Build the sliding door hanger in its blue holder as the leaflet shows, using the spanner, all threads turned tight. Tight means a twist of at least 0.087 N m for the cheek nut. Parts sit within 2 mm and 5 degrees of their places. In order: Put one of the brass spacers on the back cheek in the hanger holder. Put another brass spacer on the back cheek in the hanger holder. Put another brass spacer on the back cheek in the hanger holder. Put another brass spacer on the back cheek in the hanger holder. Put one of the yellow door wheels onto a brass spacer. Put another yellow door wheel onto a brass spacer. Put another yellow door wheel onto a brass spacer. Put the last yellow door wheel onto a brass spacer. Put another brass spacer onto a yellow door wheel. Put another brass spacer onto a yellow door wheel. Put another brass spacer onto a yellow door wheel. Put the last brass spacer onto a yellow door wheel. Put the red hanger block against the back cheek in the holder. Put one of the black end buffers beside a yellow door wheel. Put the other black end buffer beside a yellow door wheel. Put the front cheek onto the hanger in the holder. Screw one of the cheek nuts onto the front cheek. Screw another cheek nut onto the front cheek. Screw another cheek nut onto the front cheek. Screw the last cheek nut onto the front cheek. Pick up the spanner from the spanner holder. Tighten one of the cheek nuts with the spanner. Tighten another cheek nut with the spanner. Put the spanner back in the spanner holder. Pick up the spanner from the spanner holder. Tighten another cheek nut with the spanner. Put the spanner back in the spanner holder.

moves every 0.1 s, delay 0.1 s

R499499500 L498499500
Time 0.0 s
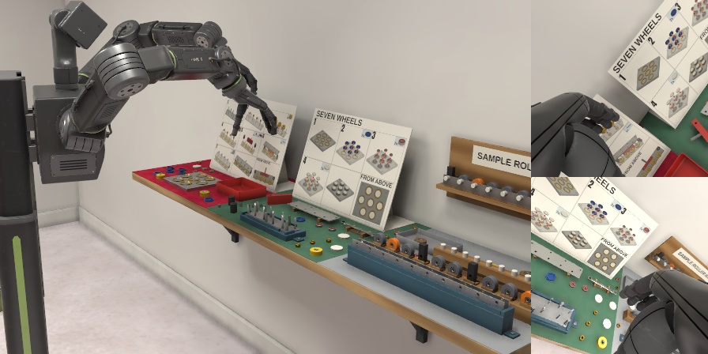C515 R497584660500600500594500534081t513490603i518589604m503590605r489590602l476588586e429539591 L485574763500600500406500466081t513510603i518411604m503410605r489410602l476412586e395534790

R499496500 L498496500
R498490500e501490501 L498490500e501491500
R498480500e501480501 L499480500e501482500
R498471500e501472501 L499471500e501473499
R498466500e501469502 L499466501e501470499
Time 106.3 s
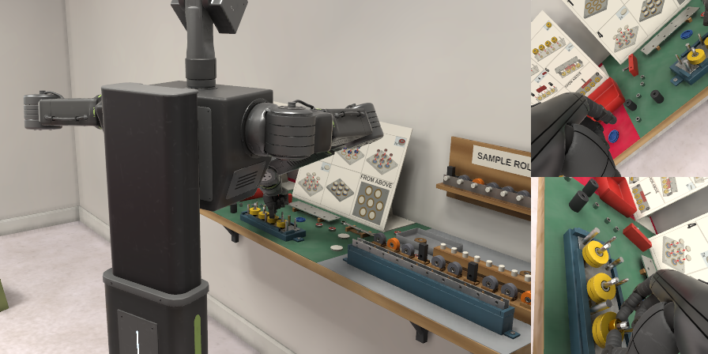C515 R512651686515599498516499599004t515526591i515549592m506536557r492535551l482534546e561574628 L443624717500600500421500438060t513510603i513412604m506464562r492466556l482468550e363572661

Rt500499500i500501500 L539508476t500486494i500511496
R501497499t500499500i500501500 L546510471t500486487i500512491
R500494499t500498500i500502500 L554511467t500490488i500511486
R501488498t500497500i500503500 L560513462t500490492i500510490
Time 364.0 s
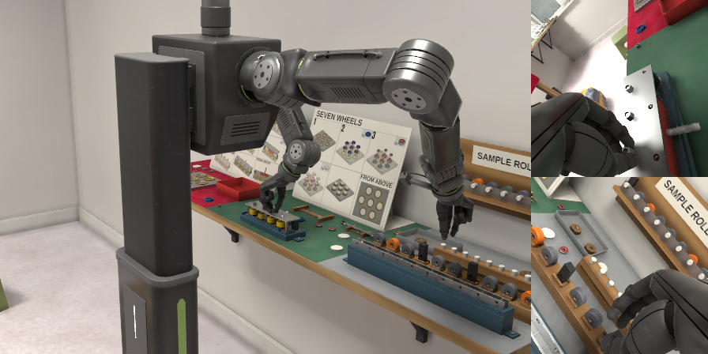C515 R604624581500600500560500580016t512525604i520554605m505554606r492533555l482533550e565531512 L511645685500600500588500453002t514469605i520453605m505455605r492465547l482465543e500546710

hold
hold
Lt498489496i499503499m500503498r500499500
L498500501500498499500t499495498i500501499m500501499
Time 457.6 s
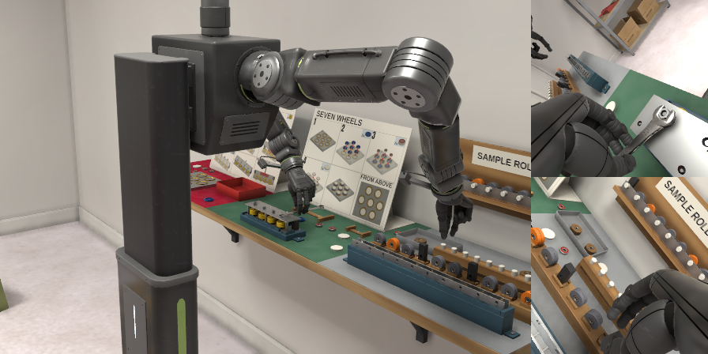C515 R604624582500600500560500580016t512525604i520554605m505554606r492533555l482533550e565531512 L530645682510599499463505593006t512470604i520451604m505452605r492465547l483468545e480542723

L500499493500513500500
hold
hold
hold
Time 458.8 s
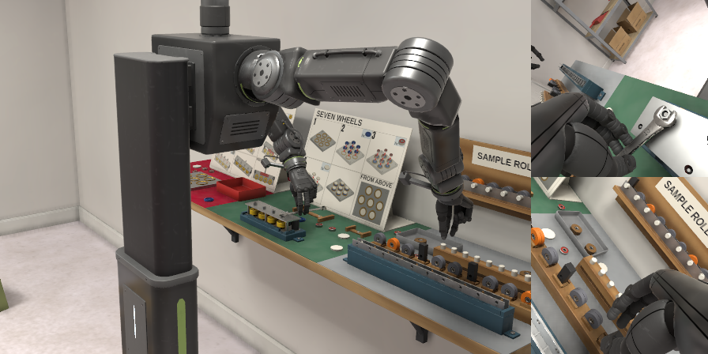C515 R604623582500600500560500580016t512525604i520554605m505554606r492533555l482533550e565531512 L531645681509600498469505595006t512470604i520451604m505452605r492465547l483468545e479544723

L508497507
L506493506500499499500
L502491505500498499500
L496488508500494500500e486495505
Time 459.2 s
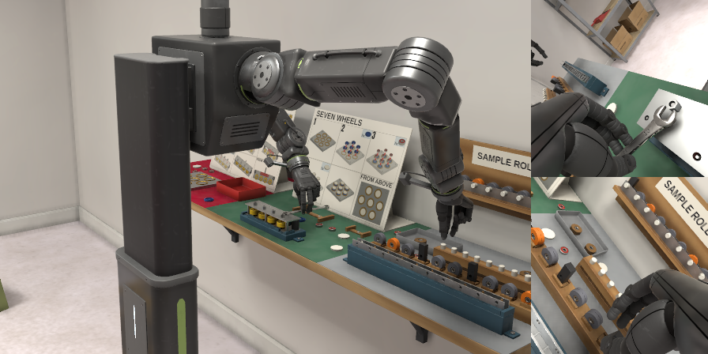C515 R604624582500600500560500580016t512525604i520554605m505554606r492533555l482533550e565531512 L533644683509600498468505595006t512470604i520451604m505452605r492465547l483468545e479545723

L489487514500489502500e480494507
L482490523500481505500e468493510
L476495531500475507500e463494510
L473501535499471507500e460499509
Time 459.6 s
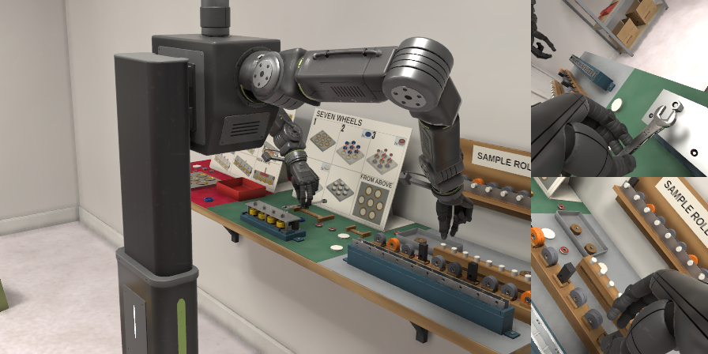C515 R604624582500600500560500580016t512525604i520554605m505554606r492533555l482533550e565531512 L531641687508600499459504591006t512470604i520451604m505452605r492465547l483468545e473543726

L474504534499472506500e462502507
L479509526499478504500e472508504
L486512517500486503500e481511502
hold
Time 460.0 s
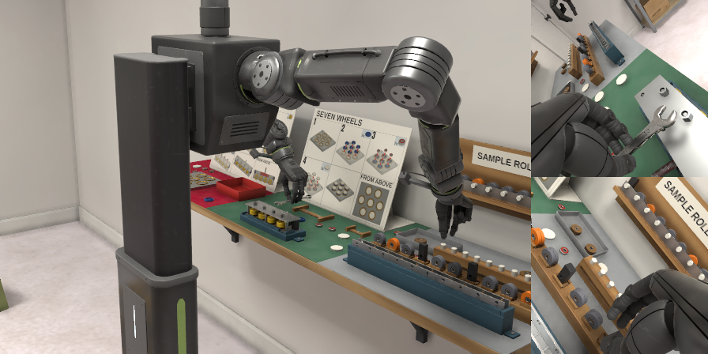C515 R603623582500600500560500580016t512525604i520554605m505554606r492533555l482533550e565531512 L524641697501600500435501576006t512470604i520451604m505452605r492465547l483468545e462543728

L496506504
hold
L498501500500499500500
hold
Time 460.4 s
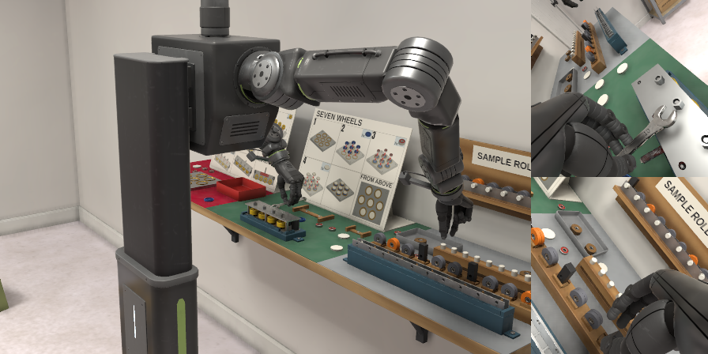C515 R604624582500600500560500580016t512525604i520554605m505554606r492533555l482533550e565531512 L522644700500600500430500572006t512470604i520451604m505452605r492465547l483468545e459545728

L499499499
hold
hold
L499500499501500497500
L498500498502499495500
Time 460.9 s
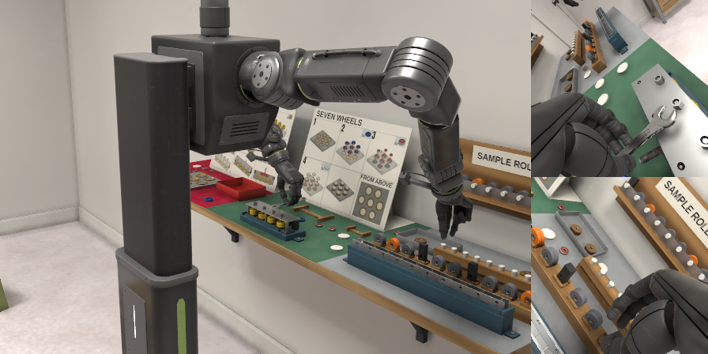C515 R604623582500600500560500580016t512525604i520554605m505554606r492533555l482533550e565531512 L522644700500600500430500571006t512470604i520451604m505452605r492465547l483468545e459545728

L497501497503499493500
L497501497503499493500
L497501498502499493500
L498500498502499495500
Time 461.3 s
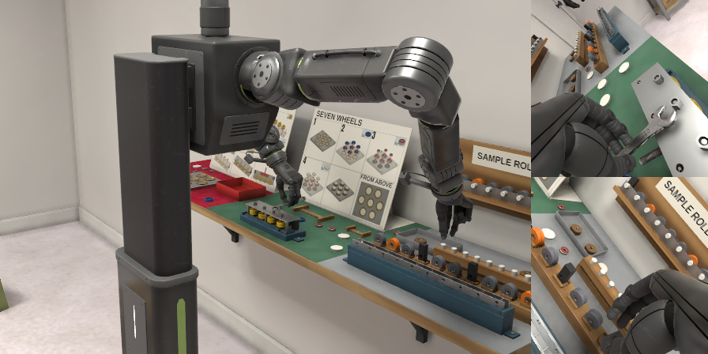C515 R604623582500600500560500580016t512525604i520554605m505554606r492533555l482533550e565531512 L522644699506600502429502571006t512470604i520451604m505452605r492465547l483468545e457546729

L497500497
L497499495
L496499494500500499500
L496499493
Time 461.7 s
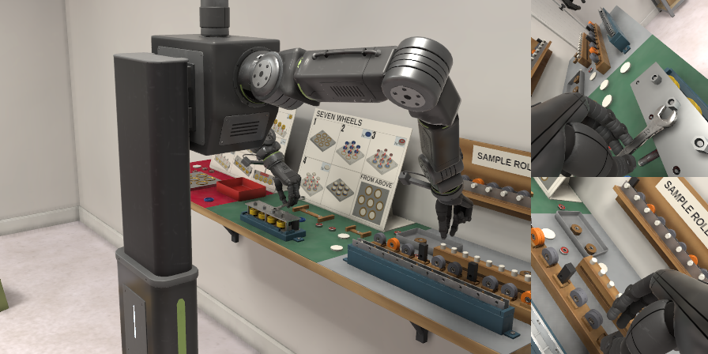C515 R604623582500600500560500580016t512525604i520554605m505554606r492533555l482533550e565531512 L522645698510599504429504570006t512470604i520451604m505452605r492465547l483468545e455547729

L496500494
L496500494
L498499495500503500500
L500499495500506500500
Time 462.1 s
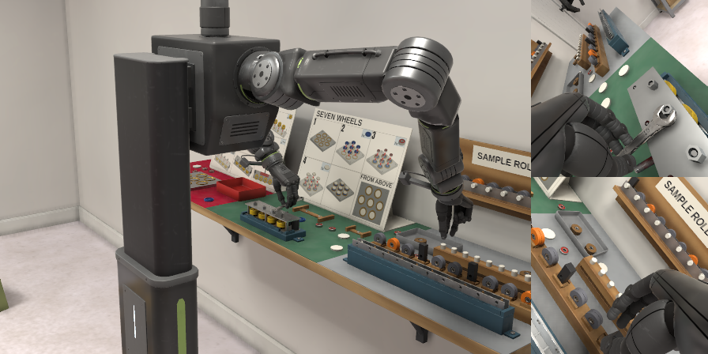C515 R604623582500600500560500580016t512525604i520554605m505554606r492533555l482533550e565531512 L521645696510599504429505570006t512470604i520451604m505452605r492465547l483468545e455547729

L502499495500512500500
L504499493500516500500
L505500492500519500500
L505499492500521500500
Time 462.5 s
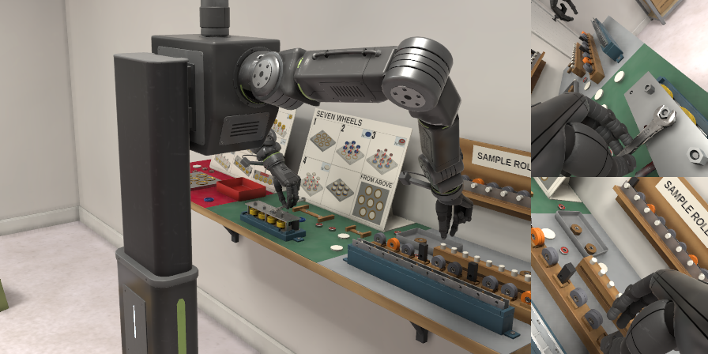C515 R604623582500600500560500580016t512525604i520554605m505554606r492533555l482533550e565531512 L521645695510599503436505577006t512470604i520451604m505452605r492465547l483468545e456548729

L505499491500522500500
L505499491500522500500
L504499490500522500500
L503500490500521500500
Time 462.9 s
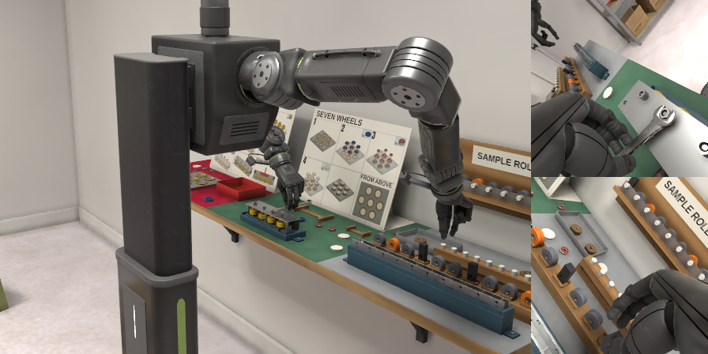C515 R604623582500600500560500580016t512525604i520554605m505554606r492533555l482533550e565531512 L523644692511599500455505589006t512470604i520451604m505452605r492465547l483468545e459550728

L503499490500521500500
L502499490500521500500
L501499491500518500500
L500499493500513500500
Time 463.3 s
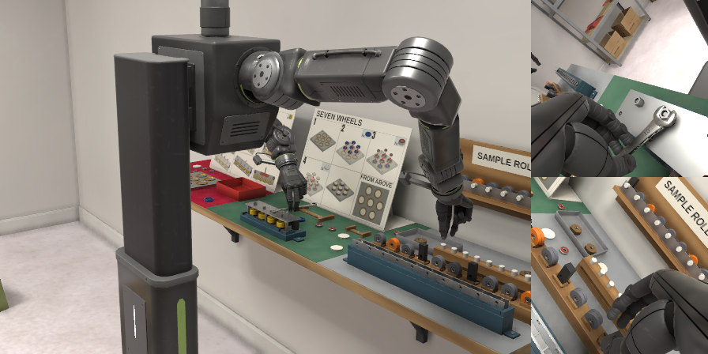C515 R604623582500600500560500580016t512525604i520554605m505554606r492533555l482533550e565531512 L524645689510599498476504597006t512470604i520451604m505452605r492465547l483468545e464552727

L500500496500508500500
hold
hold
hold
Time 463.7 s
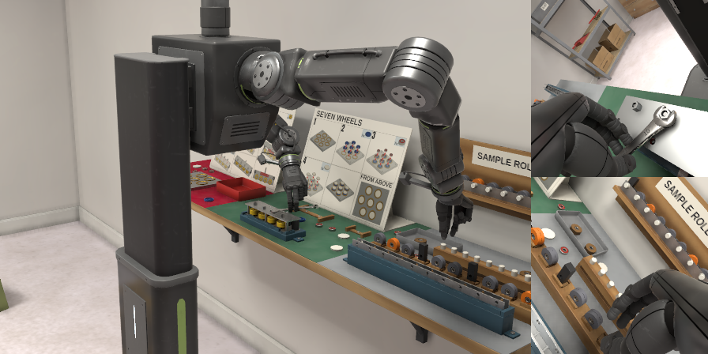C515 R604624582500600500560500580016t512525604i520554605m505554606r492533555l482533550e565531512 L525645688510599497487504599006t512470604i520451604m505452605r492465547l483468545e467552726

hold
L499499498500503500500
L499499497500506500500
L499499494500513499500
L499499491500518499500
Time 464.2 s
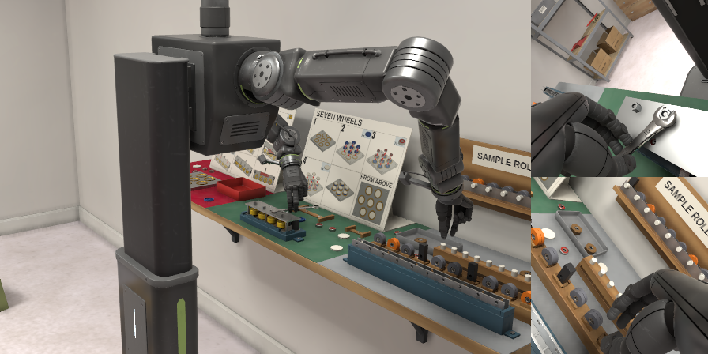C515 R604623582500600500560500580016t512525604i520554605m505554606r492533555l482533550e565531512 L525645687510599497490504599006t512470604i520451604m505452605r492465547l483468545e468553726

L499499489500523500500
L498499488500524500500
L498499489500520500500
L498500492500515500500
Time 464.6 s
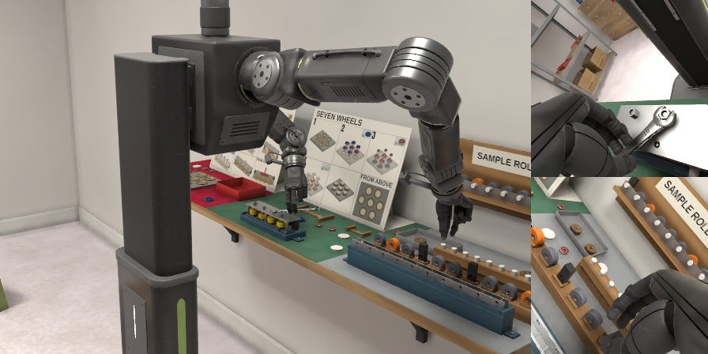C515 R604624582500600500560500580016t512525604i520554605m505554606r492533555l482533550e565531512 L525644684509599494511505599006t512470604i520451604m505452605r492465547l483468545e472553725

hold
hold
hold
hold
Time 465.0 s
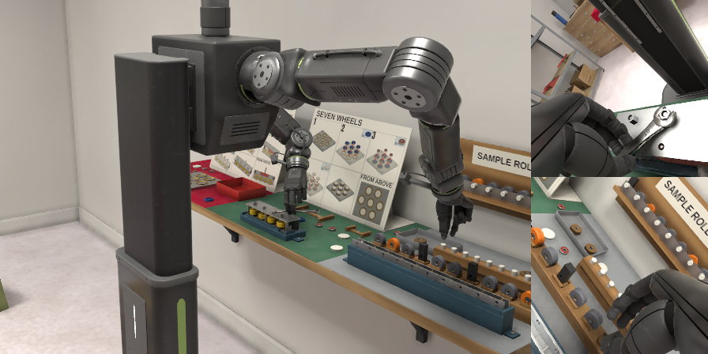C515 R604624582500600500560500580016t512525604i520554605m505554606r492533555l482533550e565531512 L525645683509599493523505597006t512470604i520451604m505452605r492465547l483468545e476554724

L499499502500495500500
L499499504500491500500
L500499504500490500500
L502499503
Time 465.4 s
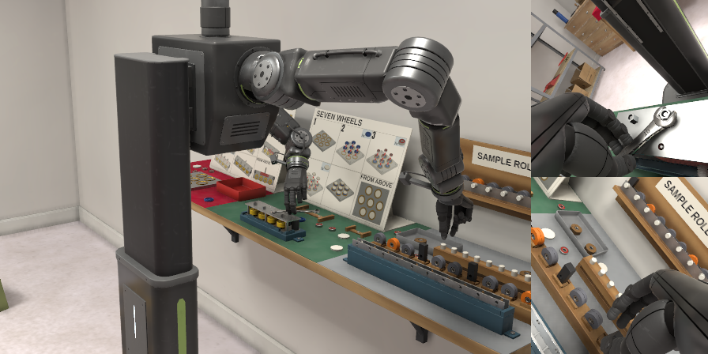C515 R604624582500600500560500580016t512525604i520554605m505554606r492533555l482533550e565531512 L525645683508599494520505598006t512470604i520451604m505452605r492465547l483468545e475554724

L504499502
L507499502
L509499502
L510497502
